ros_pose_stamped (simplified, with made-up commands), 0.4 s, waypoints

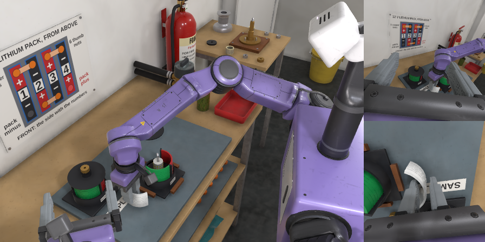R 538 55 61, 0 0 -100, 23 97 0, 23. L 508 304 365, 52 -85 -7, -85 -52 0, 94. Base. Camera 234 631 849, 20 -75 -63, -97 -26 0
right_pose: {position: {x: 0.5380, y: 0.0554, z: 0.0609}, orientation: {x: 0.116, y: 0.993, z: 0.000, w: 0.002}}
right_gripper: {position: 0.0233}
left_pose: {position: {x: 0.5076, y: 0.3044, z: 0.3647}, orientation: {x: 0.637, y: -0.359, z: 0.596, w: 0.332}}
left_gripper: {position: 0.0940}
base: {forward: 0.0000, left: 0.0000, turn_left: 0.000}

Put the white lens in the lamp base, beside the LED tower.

right_pose: {position: {x: 0.5375, y: 0.0559, z: 0.0664}, orientation: {x: 0.117, y: 0.993, z: -0.001, w: 0.000}}
right_gripper: {position: 0.0063}
left_pose: {position: {x: 0.5075, y: 0.3040, z: 0.3648}, orientation: {x: 0.637, y: -0.359, z: 0.596, w: 0.332}}
base: {forward: 0.0000, left: 0.0000, turn_left: 0.001}
